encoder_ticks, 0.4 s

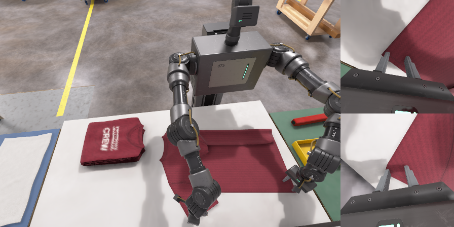R joints 88 11 -128 37 -63 29 54, 682 -288 21, 0 0 -100, -93 35 0, 39. L joints 92 17 -120 67 -63 12 -106, 623 225 21, 0 0 -100, -93 -38 0, 42. Torso joints 720. Base. Camera 803 -386 956, -61 6 -79, 13 99 -3
3051,2170,591,2464,1328,2375,2665,39,3089,2243,686,2806,1328,2190,844,42,720,0,0,2048

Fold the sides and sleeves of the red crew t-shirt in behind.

3040,2163,583,2446,1336,2382,2662,39,3080,2239,683,2796,1335,2188,840,42,720,0,0,2048
